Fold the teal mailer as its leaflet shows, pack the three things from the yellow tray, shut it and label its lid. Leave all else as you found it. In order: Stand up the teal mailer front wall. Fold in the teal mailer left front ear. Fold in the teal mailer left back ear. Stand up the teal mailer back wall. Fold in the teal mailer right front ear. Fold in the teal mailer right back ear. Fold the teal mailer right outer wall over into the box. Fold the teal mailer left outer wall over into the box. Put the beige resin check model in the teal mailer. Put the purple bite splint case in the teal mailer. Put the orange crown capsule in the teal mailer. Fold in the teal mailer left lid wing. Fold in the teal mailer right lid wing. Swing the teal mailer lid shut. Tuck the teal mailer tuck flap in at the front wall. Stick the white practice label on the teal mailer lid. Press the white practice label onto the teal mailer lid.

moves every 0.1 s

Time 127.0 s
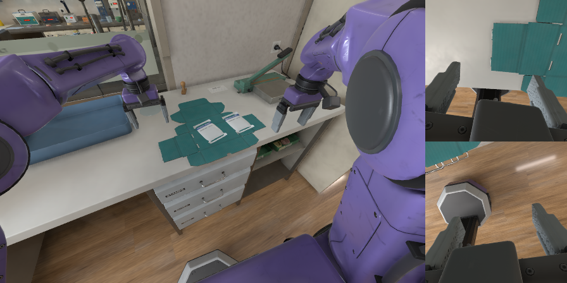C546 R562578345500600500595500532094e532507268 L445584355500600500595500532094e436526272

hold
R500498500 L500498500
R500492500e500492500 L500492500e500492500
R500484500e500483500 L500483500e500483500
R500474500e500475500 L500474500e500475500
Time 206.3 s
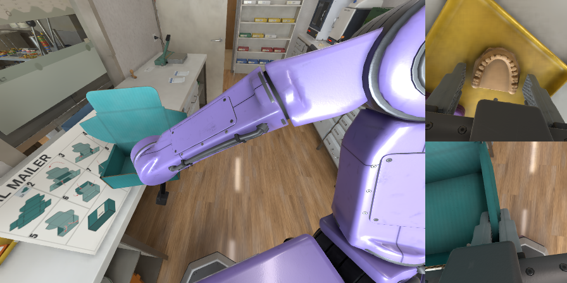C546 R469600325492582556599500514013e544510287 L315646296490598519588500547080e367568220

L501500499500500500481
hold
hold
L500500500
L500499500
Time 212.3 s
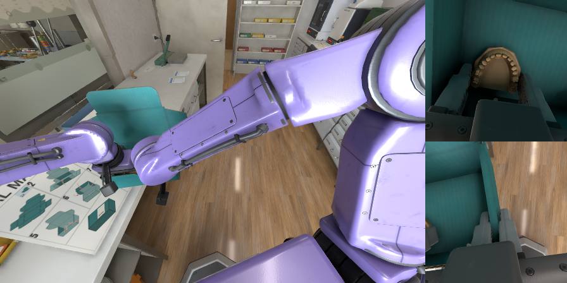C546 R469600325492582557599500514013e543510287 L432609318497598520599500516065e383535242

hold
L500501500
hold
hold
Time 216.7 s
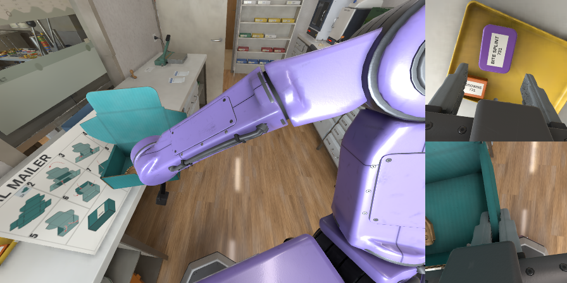C546 R469600325492582557599500514013e543510287 L312632272480598496480500598074e368573203

L477548494
L484540495
L491527497
L496514499
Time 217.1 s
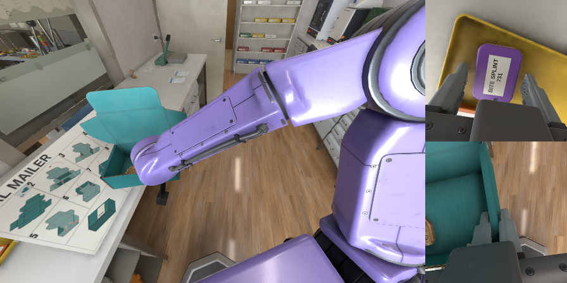C546 R469600325492582557599500514013e544510287 L307644271480598496480500598074e368571208

L499506500
L500503501500500500500
hold
L500501500
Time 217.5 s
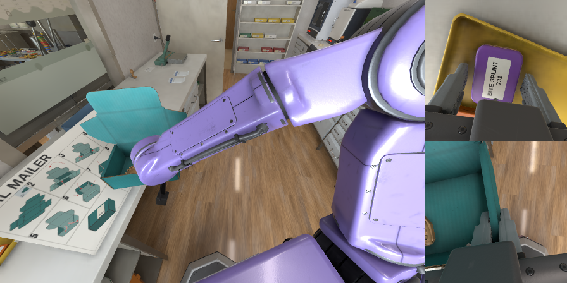C546 R469600325492582557599500514013e543510287 L306646271480598496480500598074e367571209

hold
L500500499500500500481
hold
hold
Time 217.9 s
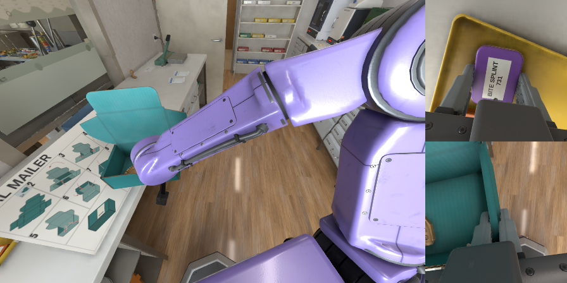C546 R469600325492582557599500514013e543510287 L306646271480598496480500598057e367571209

L500500500500500500496
L500499500
L500493500
L500484500
L500469500
L501458500
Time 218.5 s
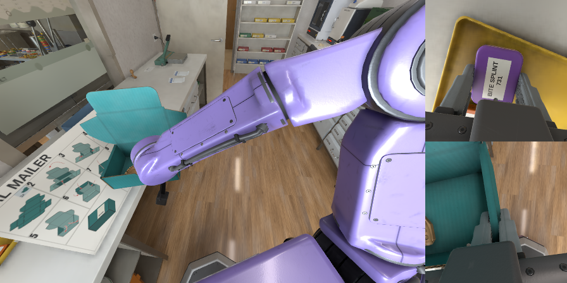C546 R469600325492582557599500514013e544510287 L306642271480598496480500598057e368571208

L501464500
hold
hold
hold
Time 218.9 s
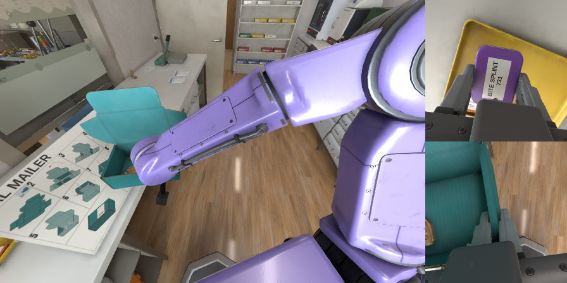C546 R469600325492582557599500514013e543510287 L306633271480598496480500598057e368571206

hold
hold
L510475504500505500500
L521451509500511500500
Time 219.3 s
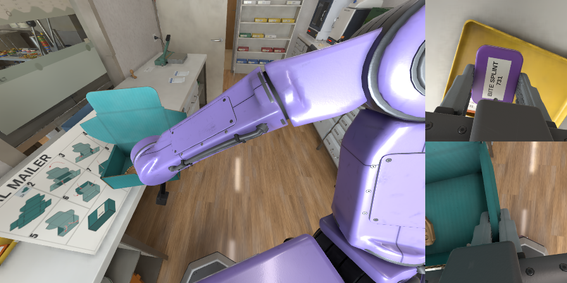C546 R469600325492582557599500514013e543510287 L306633271480598496480500598057e368571206

L533432515500518500500
L541429517499522500500
L546430518499524500500
L548431520499526500500
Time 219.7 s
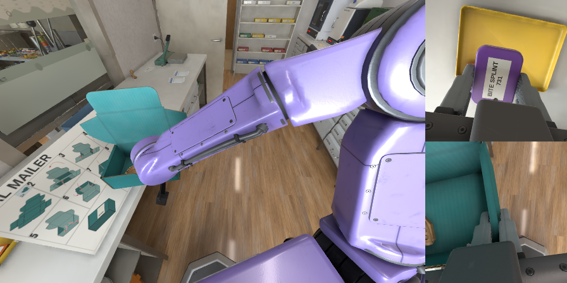C546 R469600325492582557599500514013e543510287 L317612276479598500500500600057e368571203

L549431520499527500500
L549431521499527500500
L550431521500527500500
L551433521500527499500
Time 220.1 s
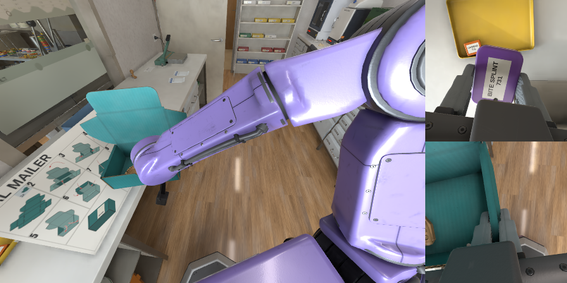C546 R469600325492582557599500514013e543510287 L335587283480598507533500594057e369565205

L554440522500527499500
L558449524499527499500e506467516
L565463527500527500500
L571477529500527500500
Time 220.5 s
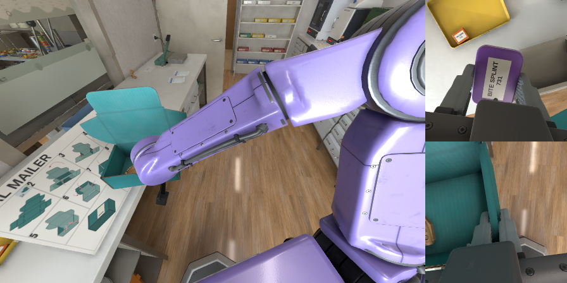C546 R469600325492582557599500514013e543510287 L350570290482598512557500582057e370553210

L576491531500527500500
L579502532499527499500
L580511532500527499500e505485524
L580517532500527499500e505488527
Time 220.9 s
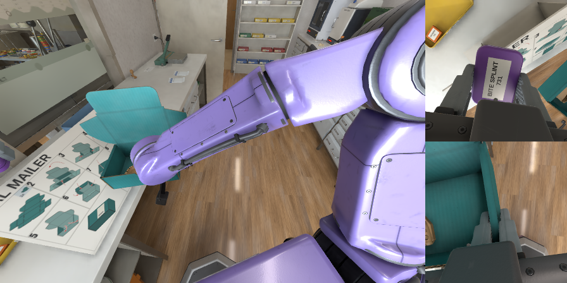C546 R469600325492582557599500514013e543510287 L378567301487598516581501558057e373546216

L579522532500527499500e505490530
L579524531500527499500e508489534
L579525531500527499500e510489539
L579525531500527499500
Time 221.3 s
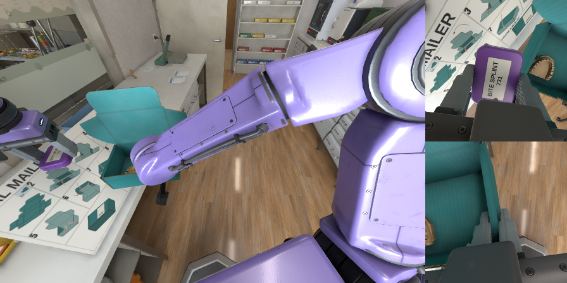C546 R469600325492582557599500514013e544510287 L404574312492598519595502531057e375542227

L579523532500524499500
L579521532500521499500e524487551
L579516533501515499500e530487554
L577512532501510499500e535488553
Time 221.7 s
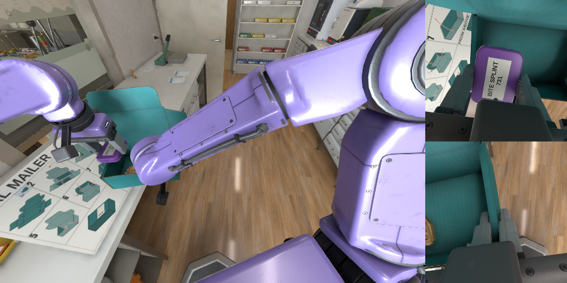C546 R469600325492582557599500514013e543510287 L430582322497598520600502506057e383537244

L561510525
L543512514501503499500
L522521506
L508531501
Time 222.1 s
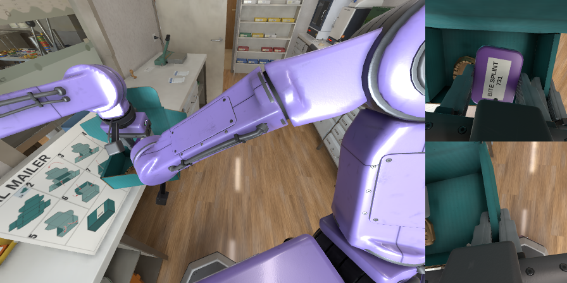C546 R469600325492582556599500514013e543510287 L445585328498598520600501502057e390535255

L501539499e494516507
L500541500e493517507
L504539505e497517511
L507535508e502514514
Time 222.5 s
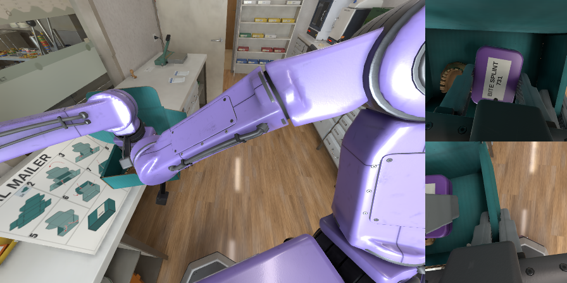C546 R469600325492582557599500514013e544510287 L447597329499598521600501501057e390540258

L507530508
L504525504
L501519501
L500513500
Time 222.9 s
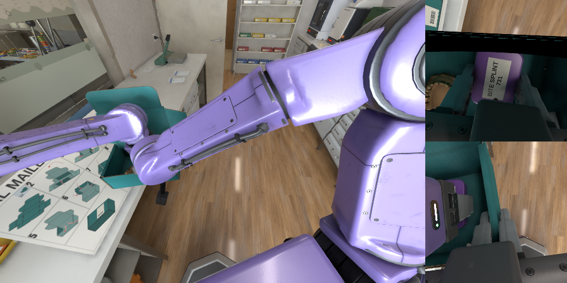C546 R469600325492582556599500514013e543510287 L449608331499598521600501501057e390543261

L500508499
hold
hold
hold
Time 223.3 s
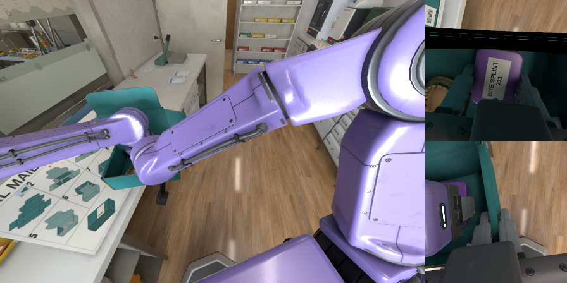C546 R469600325492582556599500514013e543510287 L449610331500598521600500501057e390544261

L499499500500500500510
L499496500500500500507
L499486500
L499473499e501491495
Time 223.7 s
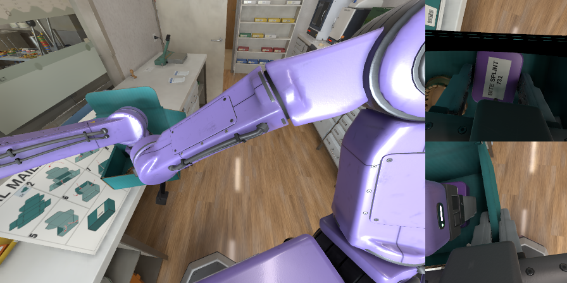C546 R469600325492582557599500514013e544510287 L449609331500598521600500501064e390543261

L497456495e500485488
L494445491e499481483
L494440490e501478482
L493443489e501480482
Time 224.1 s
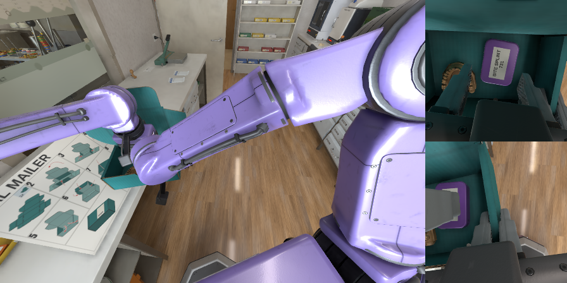C546 R469600325492582556599500514013e543510287 L447595329500598521600500501064e390538256

L474457483e488491473
L450472474500502500500e472505459
L429483467499506500500e460519447
L420487463499511500500e459528443
